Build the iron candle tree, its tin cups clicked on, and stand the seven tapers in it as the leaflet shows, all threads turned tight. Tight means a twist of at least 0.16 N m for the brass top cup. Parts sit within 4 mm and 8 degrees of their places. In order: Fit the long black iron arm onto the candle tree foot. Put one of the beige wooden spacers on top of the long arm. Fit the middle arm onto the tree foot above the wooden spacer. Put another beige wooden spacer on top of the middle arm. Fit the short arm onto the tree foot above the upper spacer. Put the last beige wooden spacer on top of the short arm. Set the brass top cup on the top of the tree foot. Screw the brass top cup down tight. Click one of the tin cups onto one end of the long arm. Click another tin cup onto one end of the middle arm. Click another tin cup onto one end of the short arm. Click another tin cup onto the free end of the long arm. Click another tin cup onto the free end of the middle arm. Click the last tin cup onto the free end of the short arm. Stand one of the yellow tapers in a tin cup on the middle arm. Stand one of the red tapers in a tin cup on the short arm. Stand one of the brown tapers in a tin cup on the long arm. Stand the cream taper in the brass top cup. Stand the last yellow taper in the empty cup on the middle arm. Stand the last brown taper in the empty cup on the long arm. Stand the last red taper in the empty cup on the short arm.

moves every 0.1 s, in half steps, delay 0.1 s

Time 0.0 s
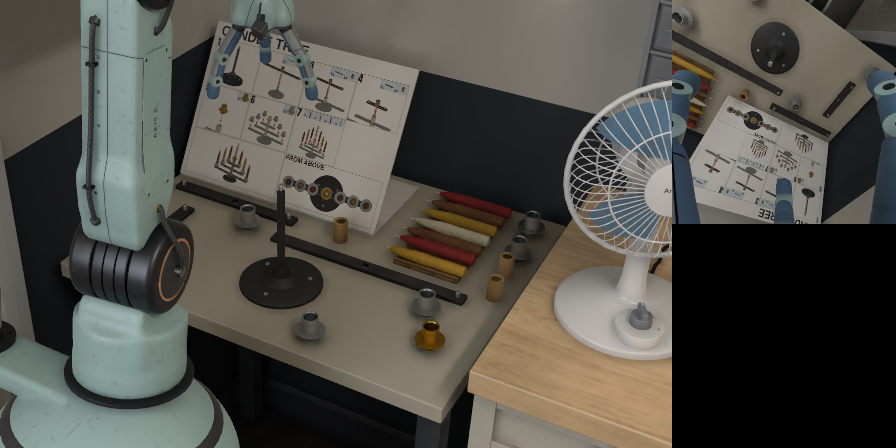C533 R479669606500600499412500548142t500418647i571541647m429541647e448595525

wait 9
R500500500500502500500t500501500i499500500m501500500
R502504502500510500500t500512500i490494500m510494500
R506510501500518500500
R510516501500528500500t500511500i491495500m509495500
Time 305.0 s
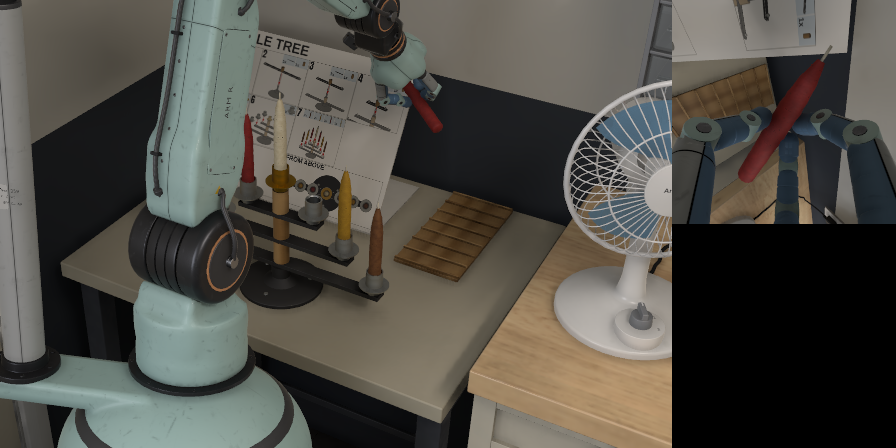C533 R540694644537579549583448521017t500480647i512510643m491510643e472599553

B465507475
R497496494502500500500 B455509468
B448511463
B441513458
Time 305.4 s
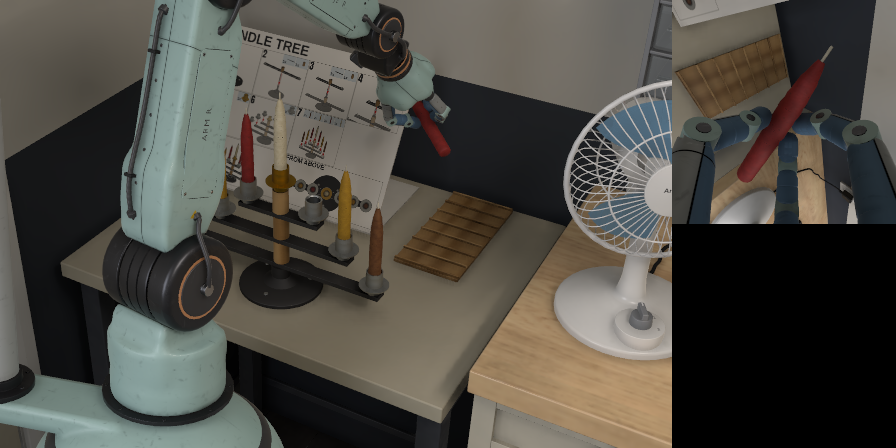C533 R542693622541578546584448514016t500479647i512510643m491510644e468599539

B438514455
B437515454
B438514455
B442513458
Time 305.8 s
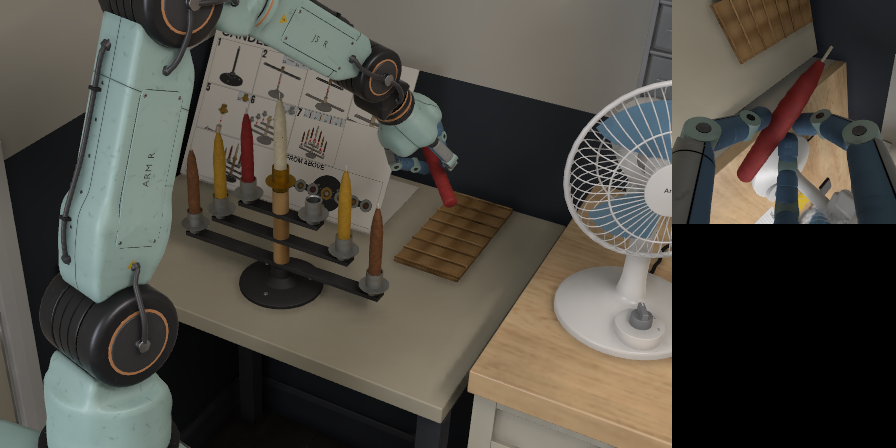C533 R543693585547578541585448503016t500479647i512510643m491510644e458599513

B448512462
Ri496495497m505493496 B456510468
B467507476
B478504484
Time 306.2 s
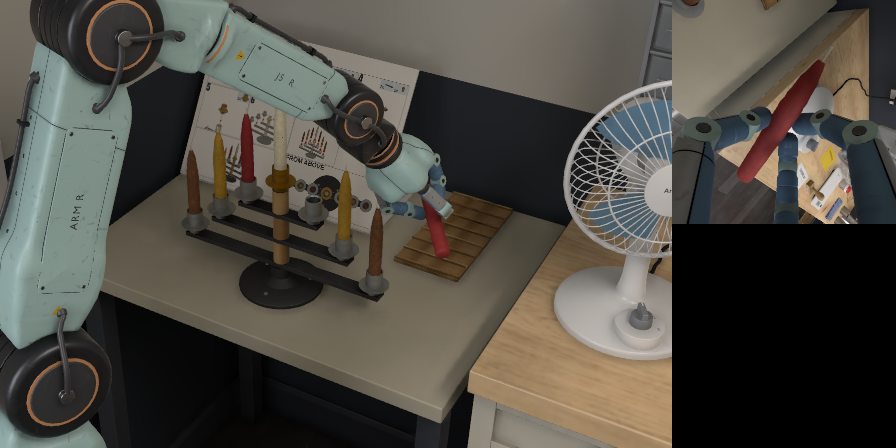C533 R539693557551578536585448494016t500479647i512510643m491510644e447599491

B489502492
hold
hold
hold
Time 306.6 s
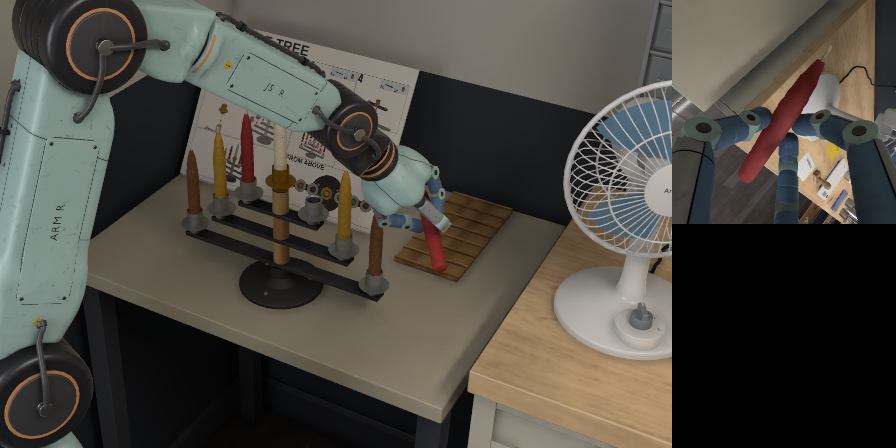C533 R538693549552578534585448491016t500479647i511510643m492510643e443599486

hold
hold
hold
hold
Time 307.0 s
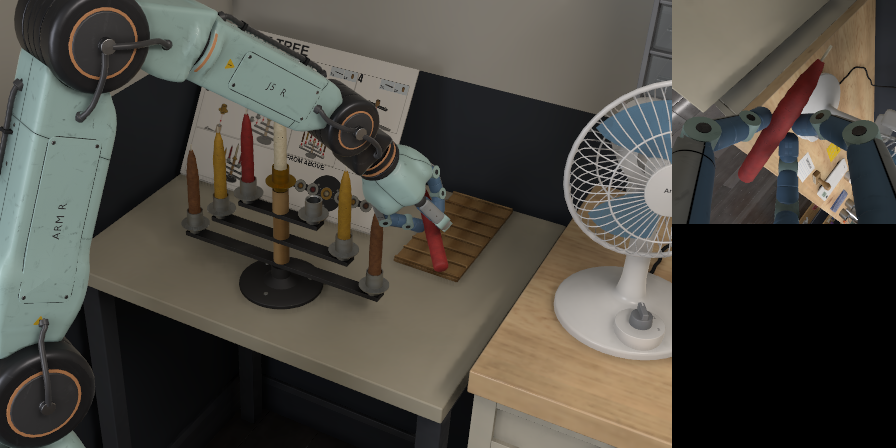C533 R538693550552578534585448492016t500479647i511510643m492510643e444599486

R483500514508504499500
R464498527518506496500
R451496539528506495500i497495498m504491496
R444496543534508497500
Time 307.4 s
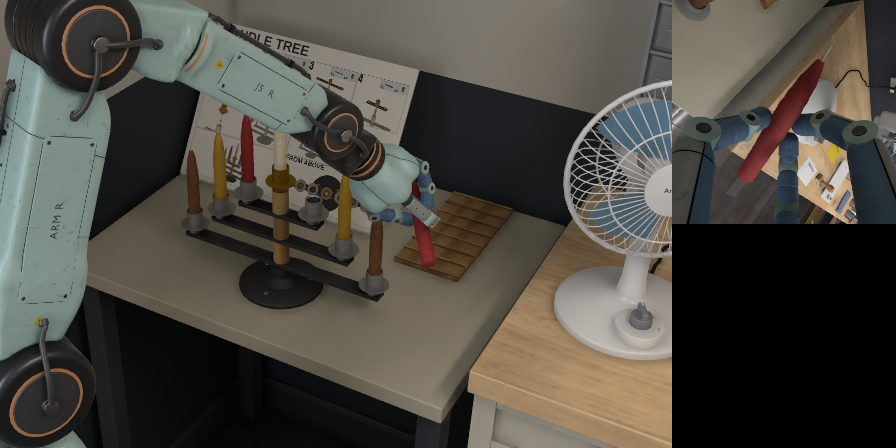C533 R534693554554574540583447484016t500479647i511510643m492510643e442599485

R442496546536506499500
R440496548536504501500
R440496548538500502500
R444494545538496502500
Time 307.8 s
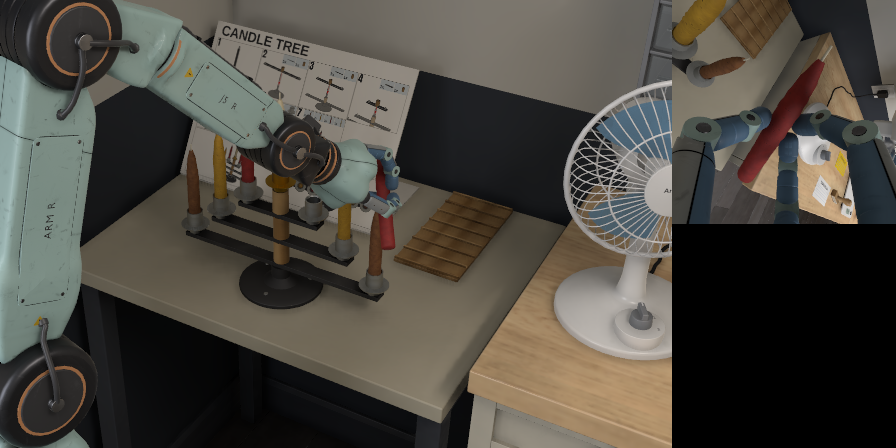C533 R521692564557561555582453467016t500479647i511510643m492510643e437598483

R446496543539494504500
R449496539537494507500
R451496537537492507500
R455496536537490507500
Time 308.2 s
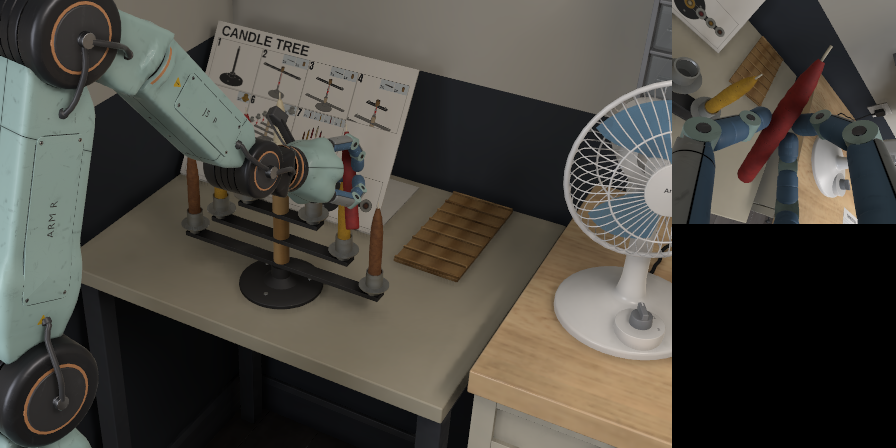C533 R511690572554547570584465459016t500479647i511510643m492510643e437598484

R459496536537490509500
R465496533535490509500
R471498535535488507500
R479500536535488507500
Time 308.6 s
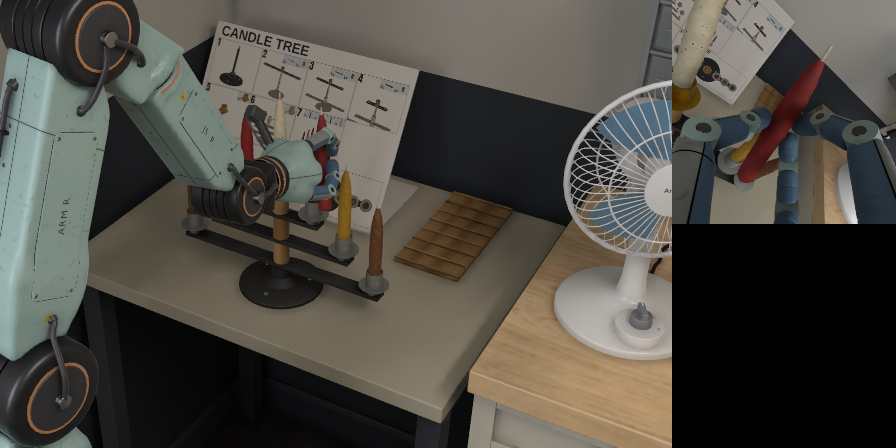C533 R501689582546526585589484457016t500479647i511510643m492510643e440600489

R489504537535488505500
R499506536532490503500
R507506528526492502500
R508504517518494502500t500512495i498494498m503491497
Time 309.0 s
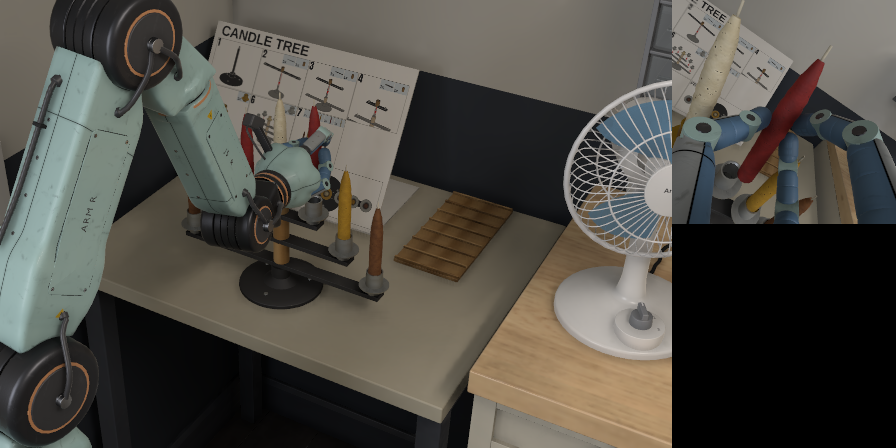C533 R499689590538506592592497462016t500479647i511510643m492510643e449606500

R505502510510496501500
hold
hold
hold
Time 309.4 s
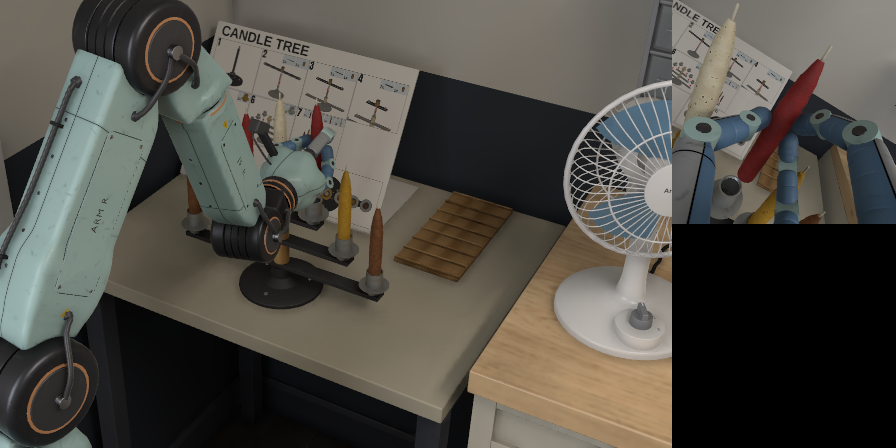C533 R500689591536500593593500464016t500479647i511510643m491510643e453610505

R496516502498500502500
R493530507497500506500
R495530507496500504500
R498522502
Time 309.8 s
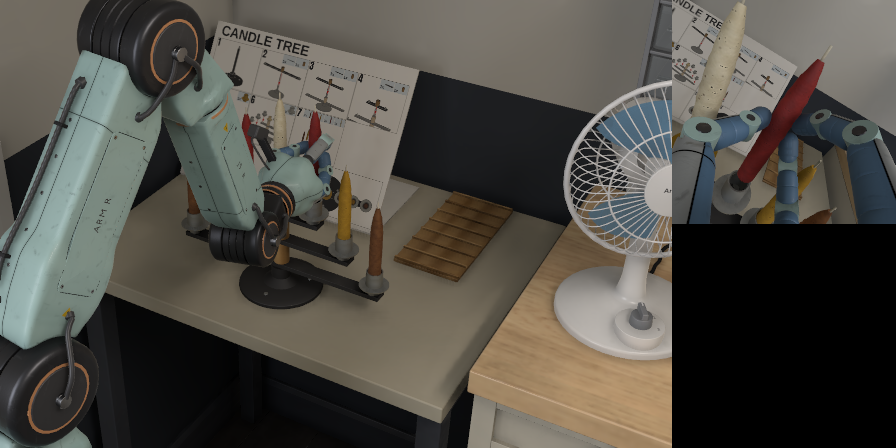C533 R499693592536503593593502464016t500479647i511510643m491510643e454611507

R500518500
R500516500
R500512500
hold
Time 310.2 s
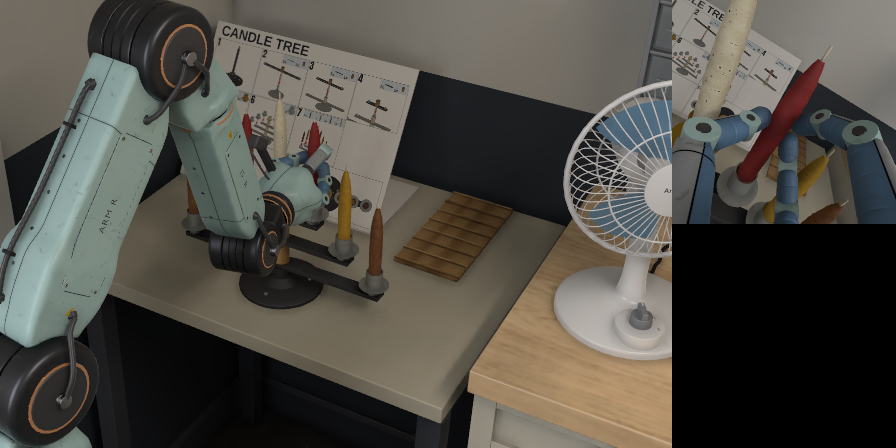C533 R498697592536503593593502464016t500479647i511510643m491510643e455613510

R500500500
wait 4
R500500502
hold
hold
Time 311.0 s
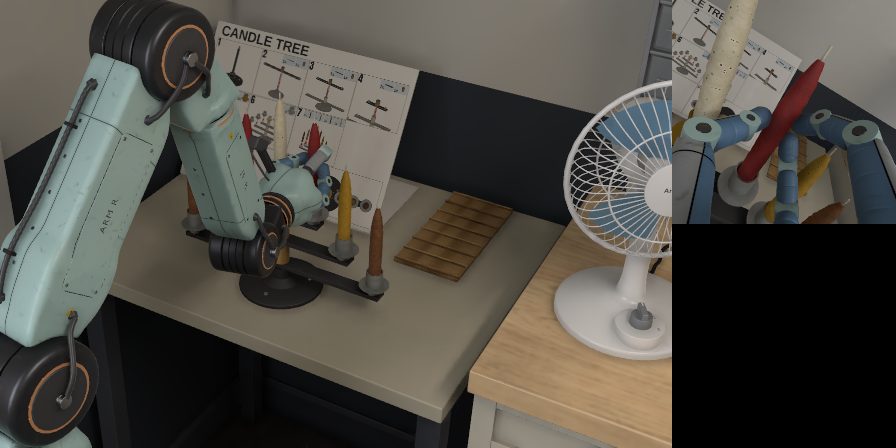C533 R498697593536503593593502464016t500479647i511510643m491510643e456614510

hold
R500508500
R500516500
R500518500
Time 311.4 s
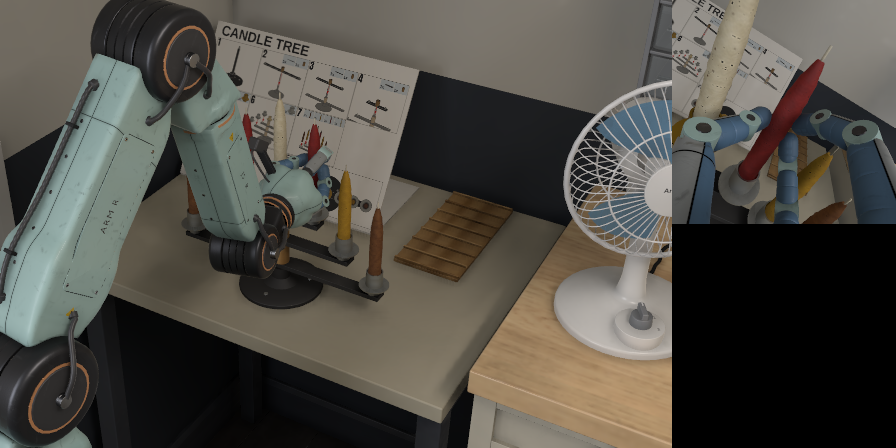C533 R498699593536503593593502464016t500479647i511510643m491510643e456614511

R500516500t500509496i499496499m503494498
R500510500t500503499i500499500m501498499
Rt500499500i501501500m499500500
Rt500497500i503502500m497501500
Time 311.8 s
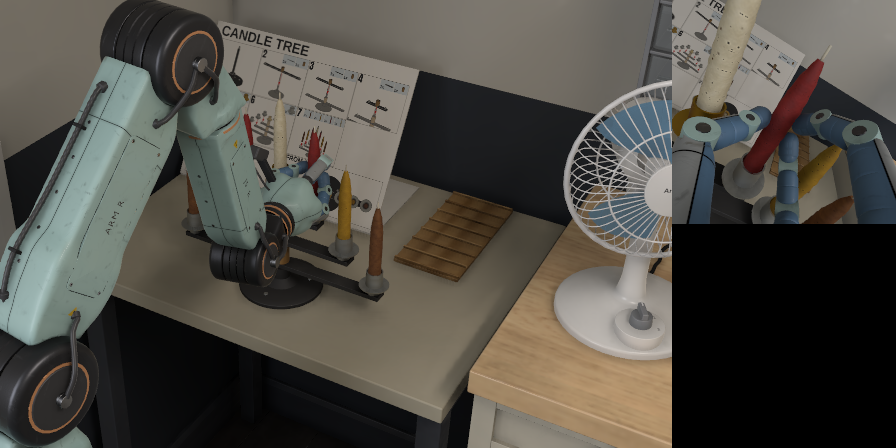C533 R498701593536503593593502464017t500479647i512510643m491510644e458616513

Rt500495500i505502500m495502500
Rt500492499i511504502m487505502
Rt500494500i509503503m486504503
Rt500497500i508502503
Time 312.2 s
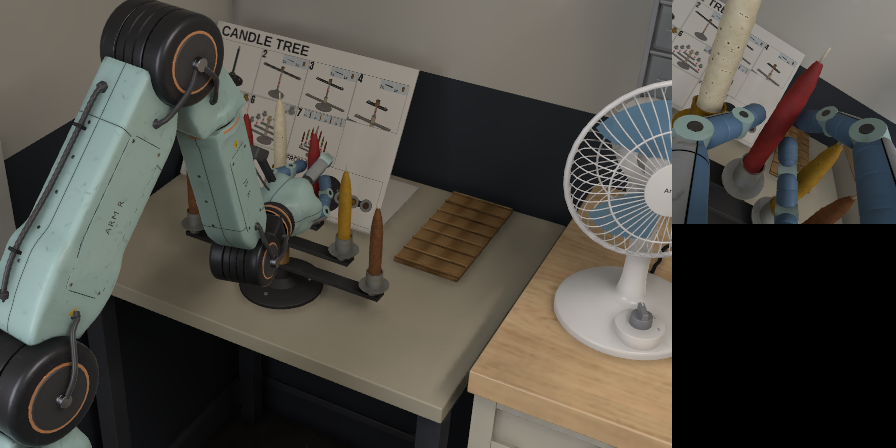C533 R498701593536503593593502464031t500472647i518513644m484513644e458616513

R498500496
R492500479
R488496459i502501501
R499480442506504497500m499500500
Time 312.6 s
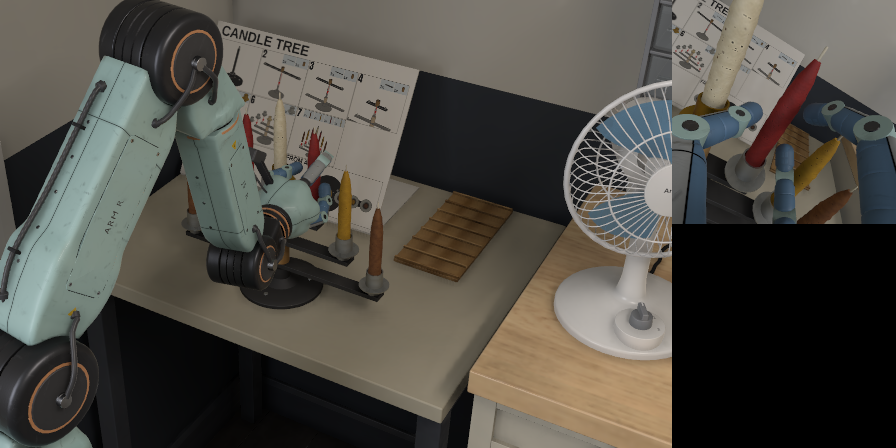C533 R498701591536503593593502464041t500470647i524514646m476515646e458616512

R516460436511508493500
R533448443515510489500
R545442448519512486500i501500500
R548442453521512488500
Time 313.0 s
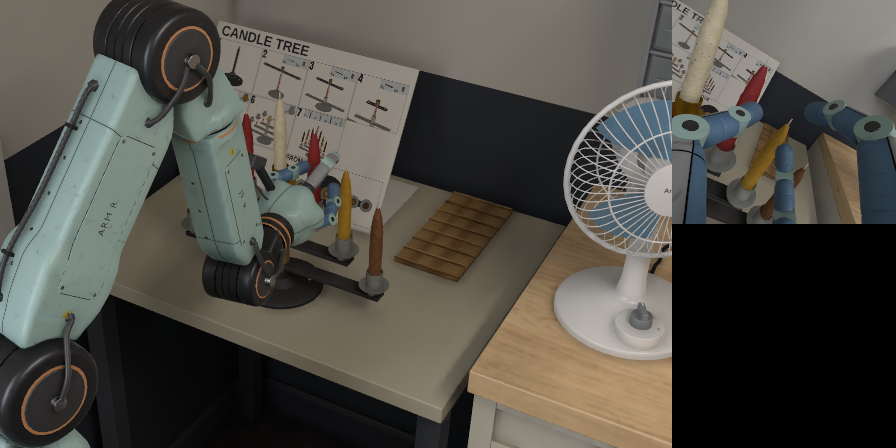C533 R502692577541493591591499459042t500470647i525515647m475515646e458612506

R544446458519512488500
R533458465513510491500
R518472474510508495500
R507484485
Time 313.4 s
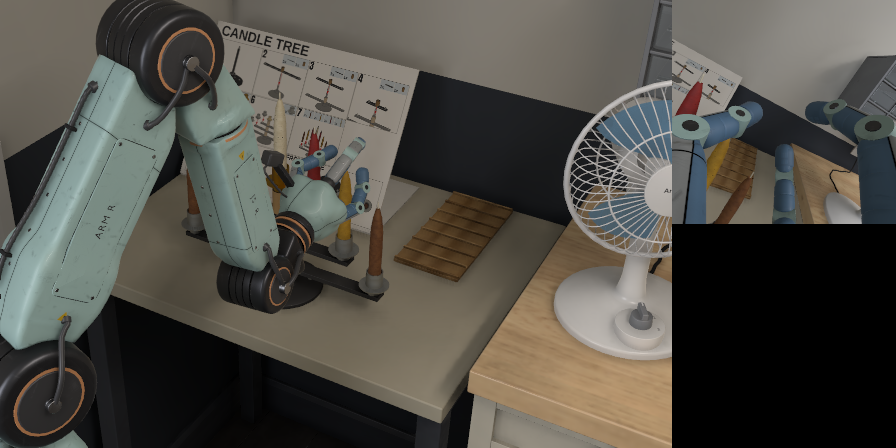C533 R510681568547479586587498452043t500470647i526515647m475515646e459610501

R504496496502502498500
R502500500
hold
hold
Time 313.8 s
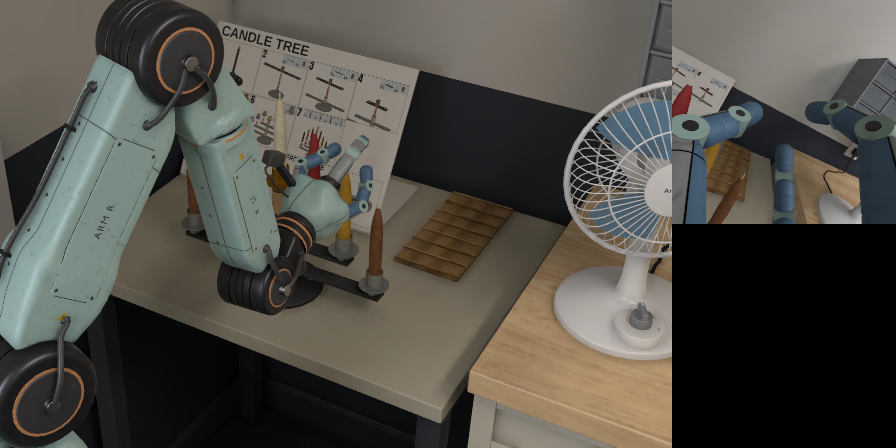C533 R511680567548477585587498450043t500470647i526515647m475515646e459610501

hold
hold
hold
hold
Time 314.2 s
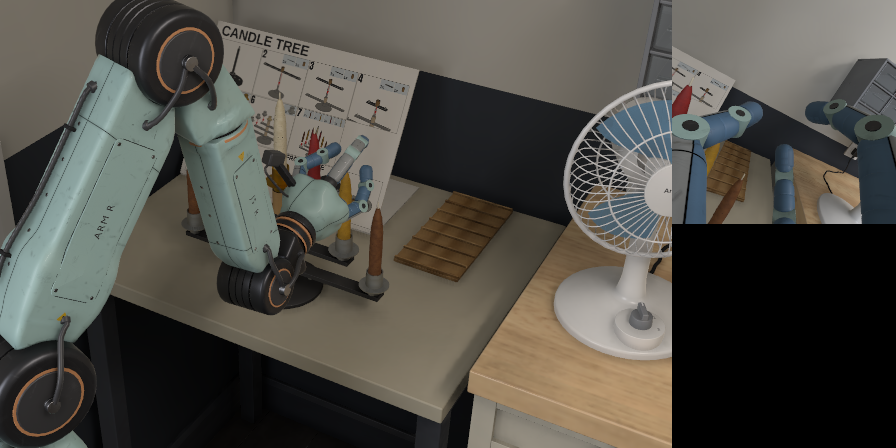C533 R511680567548477585587498450043t500470647i526515647m475515646e459610501

hold
hold
hold
hold
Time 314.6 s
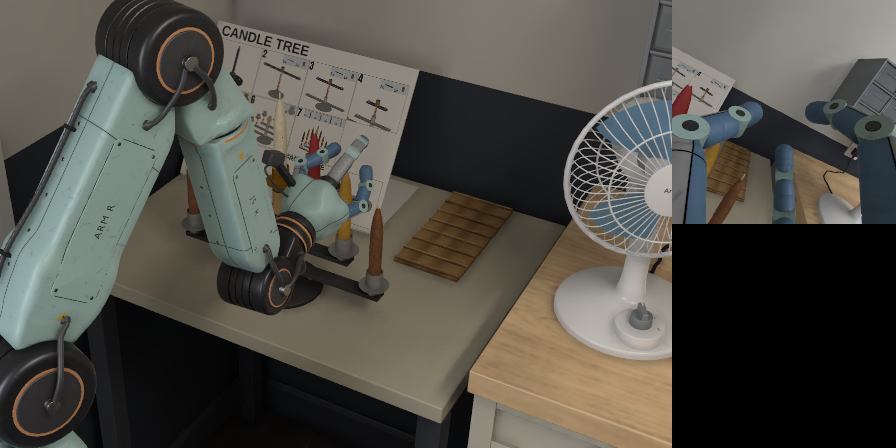C533 R511680567548477585587498450043t500470647i526515647m475515646e459610501

done
